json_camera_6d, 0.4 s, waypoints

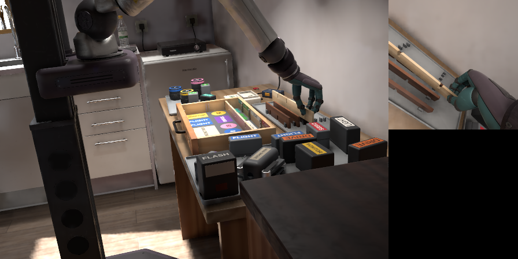R 351 -59 1260, 11 94 32, 96 -18 20, 0, tips 16 39 124, 23 55 125, 4 53 125, -13 51 122, -27 52 110. Base. Camera 1195, -10 -95 -31
{"arm": {"position": [0.351, -0.059, 1.260], "rotation": [-0.243, -0.288, 0.926, 0.964, -0.180, 0.197], "gripper": 0.000, "thumb": [0.016, 0.039, 0.124], "index": [0.023, 0.055, 0.125], "middle": [0.004, 0.053, 0.125], "ring": [-0.013, 0.051, 0.122], "little": [-0.027, 0.052, 0.110]}, "base": [0.000, 0.000, 0.000]}

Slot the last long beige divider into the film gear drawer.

{"arm": {"position": [0.348, -0.090, 1.252], "rotation": [-0.244, -0.301, 0.922, 0.964, -0.182, 0.195], "gripper": 0.000, "thumb": [0.019, 0.067, 0.110], "index": [0.020, 0.039, 0.118], "middle": [0.005, 0.047, 0.121], "ring": [-0.012, 0.048, 0.120], "little": [-0.027, 0.052, 0.110]}, "base": [0.000, 0.000, 0.000]}
